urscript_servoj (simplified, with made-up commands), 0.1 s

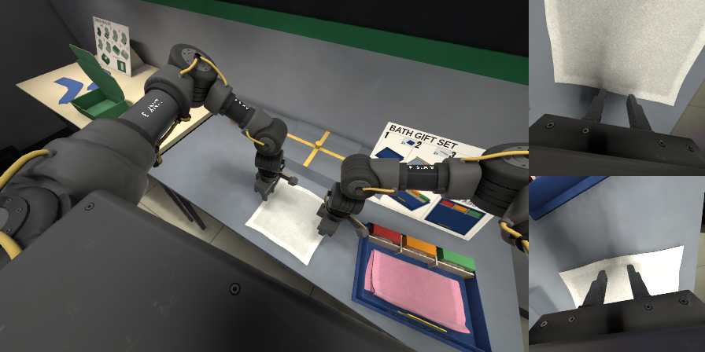R joints 84 6 -114 104 -67 -12 106, 418 -60 53, 0 0 -100, -99 16 0, 36. L joints 91 20 -125 106 -56 -8 74, 456 172 53, 0 0 -100, -99 16 0, 36. Torso joints 798. Base. Head 25 54. Camera 116 31 684, 53 25 -81, 42 -91 0
right: servoj([1.4692, 0.1065, -1.9952, 1.8148, -1.1687, -0.2012, 1.8536])
right: rq_move(171)
left: servoj([1.5836, 0.3463, -2.1794, 1.8521, -0.9812, -0.1427, 1.2951])
left: rq_move(171)
set_torso([0.798])
set_base([0.000, 0.000, 0.0000])
set_head([0.4356, 0.9461])

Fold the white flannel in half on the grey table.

right: servoj([1.4217, 0.0977, -2.0166, 1.7594, -1.1412, -0.2311, 1.8087])
left: servoj([1.5251, 0.3366, -2.1828, 1.8069, -0.9657, -0.1862, 1.2654])
set_base([0.000, 0.000, 0.0003])
